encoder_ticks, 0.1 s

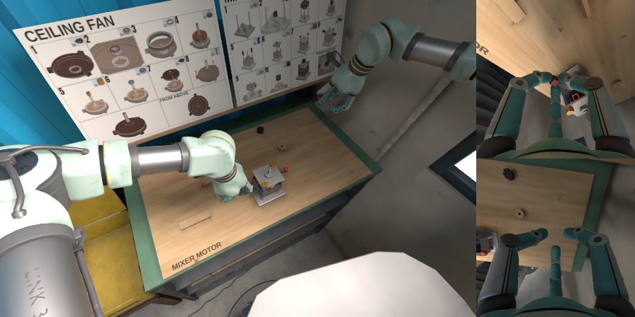R joints 93 36 -101 66 -108 81 -74, 668 -277 198, 23 11 -97, -16 -97 -15, 30, tips 0 -23 146, 20 11 147, -19 11 147. L joints 91 32 -112 111 97 -68 -73, 469 89 108, 10 -18 -98, 99 10 9, 12, tips 0 14 146, 12 -7 146, -12 -7 145. Torso joints 392. Base. Camera 186 145 683, 56 -13 -82, -24 -97 -1
3112,2463,902,2797,823,2967,1210,30,0,-23,146,20,11,147,-19,11,147,3085,2406,773,3309,3146,1271,1213,12,0,14,146,12,-7,146,-12,-7,145,392,0,0,2048

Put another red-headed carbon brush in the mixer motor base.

3112,2463,902,2797,823,2967,1210,30,0,-23,146,19,11,147,-20,11,147,3073,2387,798,3276,3176,1279,1071,0,0,5,141,1,0,139,-2,-1,139,392,0,0,2048
